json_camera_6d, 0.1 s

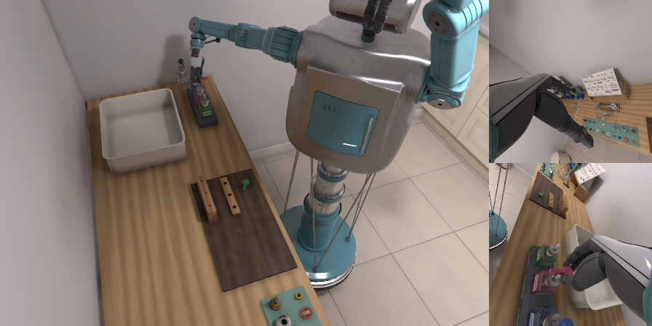R -206 -382 1618, 0 67 74, -23 72 -65, 16, tips 14 31 124, 23 61 125, 4 63 125. L 215 -239 568, -9 78 63, 46 -52 71, 96, tips 15 12 123, 21 -106 124, 4 -106 125. Base. Camera 1133, 0 -66 -75
{"right": {"position": [-0.206, -0.382, 1.618], "rotation": [0.973, 0.174, -0.152, -0.231, 0.724, -0.650], "gripper": 0.016, "thumb": [0.014, 0.031, 0.124], "index": [0.023, 0.061, 0.125], "middle": [0.004, 0.063, 0.125]}, "left": {"position": [0.215, -0.239, 0.568], "rotation": [-0.882, -0.352, 0.314, 0.464, -0.524, 0.714], "gripper": 0.096, "thumb": [0.015, 0.012, 0.123], "index": [0.021, -0.106, 0.124], "middle": [0.004, -0.106, 0.125]}, "base": [0.000, 0.000, 0.000]}

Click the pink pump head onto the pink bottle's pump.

{"right": {"position": [-0.206, -0.380, 1.621], "rotation": [0.975, 0.166, -0.147, -0.222, 0.723, -0.654], "gripper": 0.001, "thumb": [0.016, 0.063, 0.110], "index": [0.021, 0.045, 0.119], "middle": [0.005, 0.047, 0.118]}, "left": {"position": [0.215, -0.239, 0.568], "rotation": [-0.882, -0.352, 0.314, 0.464, -0.524, 0.714], "gripper": 0.096, "thumb": [0.015, 0.012, 0.123], "index": [0.021, -0.106, 0.124], "middle": [0.004, -0.106, 0.125]}, "base": [0.000, 0.000, 0.000]}
